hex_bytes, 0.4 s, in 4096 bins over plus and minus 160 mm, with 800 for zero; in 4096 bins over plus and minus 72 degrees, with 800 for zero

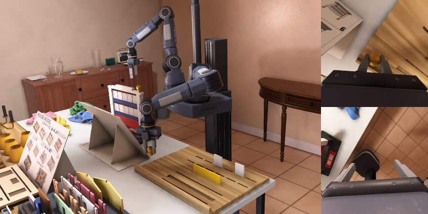R -219 440 2258, 0 100 0, 19 0 98, 110. L -93 644 1402, 0 100 0, 94 0 -34, 30. Base. Camera 737, -2 29 96, 100 7 0

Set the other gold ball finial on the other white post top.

8008008008008008000009226FE3D08047F95B3FE0800800800
